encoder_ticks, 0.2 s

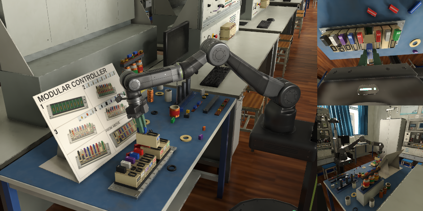R joints -44 65 33 9 93 42, 568 451 173, -24 -1 -97, 3 -100 0, 15. Torso joints 488. Base. Camera -96 1613 886, 41 -81 -41, -89 -45 -1
1548,2784,2420,2156,3106,2521,15,488,0,0,2048

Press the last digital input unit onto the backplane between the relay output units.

1548,2788,2424,2156,3099,2520,0,488,0,0,2048
